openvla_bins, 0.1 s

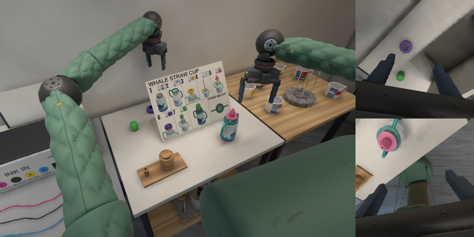R 304 -74 783, -3 87 50, 100 2 2, 110. L -107 -267 1019, 3 74 67, 88 29 -36, 72. Base. Camera 744, -3 -74 -67

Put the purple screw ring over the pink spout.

127 128 137 115 130 134 232 124 144 137 128 130 130 163 128 128 128
